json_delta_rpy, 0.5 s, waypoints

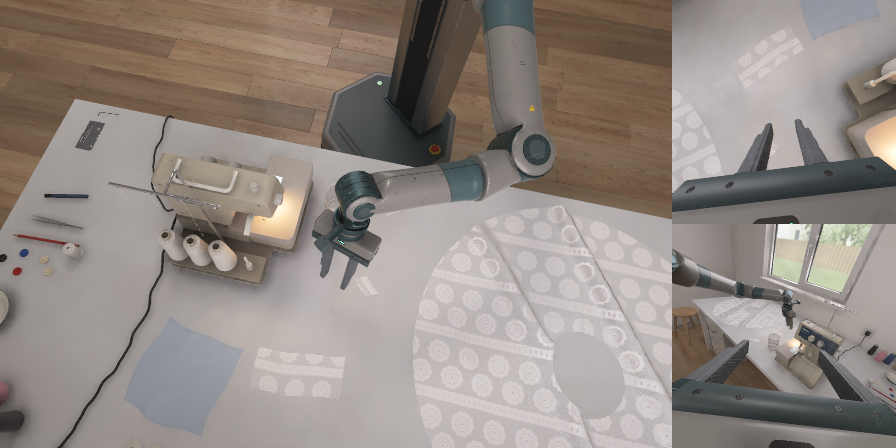R 509 -84 411, 12 93 -34, 99 -11 5, 128. L 649 572 107, 29 19 -94, 45 -89 -4, 41. Camera 795 777 1023, -22 -31 -92, -84 53 2

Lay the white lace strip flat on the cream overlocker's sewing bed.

{"right": {"position": {"x": 0.0, "y": 0.1, "z": 0.0}, "rotation": {"roll": 0.1, "pitch": -0.1, "yaw": 0.0}}, "left": {"position": {"x": 87.3, "y": 135.4, "z": -56.8}, "rotation": {"roll": 7.5, "pitch": -15.8, "yaw": 16.9}, "grip": 0.31}}
